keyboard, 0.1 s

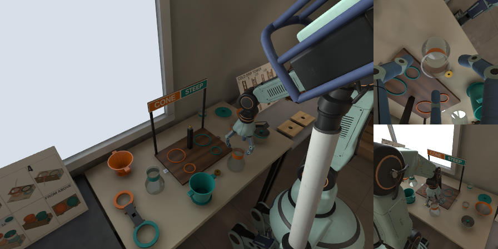R 245 690 685, 0 100 0, -52 0 -86, 84, tips 0 -50 147, 43 25 147, -43 25 147. Base. Camera 841, 0 64 77, 100 0 0

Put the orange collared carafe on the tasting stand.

> f13 s1
